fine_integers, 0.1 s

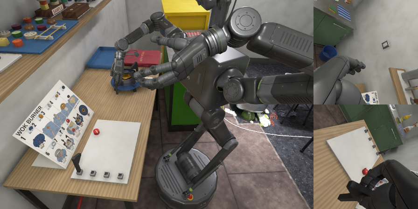R 351 -391 216, 31 -9 -95, 29 96 0, 8, tips 15 35 124, 24 58 125, 6 58 125, -10 42 56, -22 42 51. L 378 215 684, 68 -72 -16, -63 -68 37, 96, tips 15 12 123, 21 -106 124, 4 -106 125, -13 -107 122, -28 -104 102. Base. Camera 527 593 901, -30 -67 -68, -91 42 -1
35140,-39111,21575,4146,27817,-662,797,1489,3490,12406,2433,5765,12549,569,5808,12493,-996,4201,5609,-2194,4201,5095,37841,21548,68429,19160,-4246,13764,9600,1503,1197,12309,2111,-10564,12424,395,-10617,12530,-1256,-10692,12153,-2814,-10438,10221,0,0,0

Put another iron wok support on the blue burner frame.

33457,-44720,22313,6224,27540,-960,0,1884,6526,11014,2064,4099,11854,506,4435,11798,-1042,4150,5672,-2159,4203,5081,37827,21562,68431,19166,-4232,13756,9600,1502,1195,12310,2112,-10563,12425,394,-10616,12531,-1257,-10692,12153,-2815,-10438,10222,19,-3,0
